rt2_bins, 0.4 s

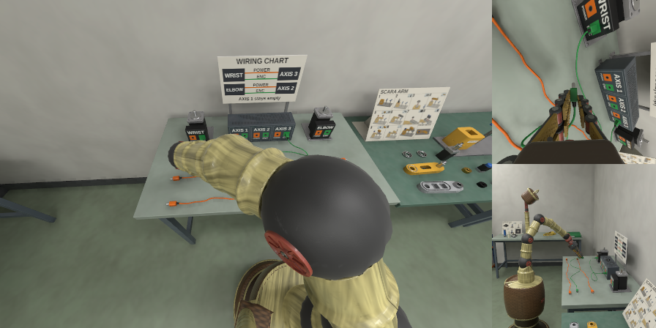R 467 457 115, 62 -6 -78, 78 -9 62, 15. Camera 45 215 702, 58 16 -80, 26 -96 0

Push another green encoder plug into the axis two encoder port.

0 172 85 123 110 83 94 255
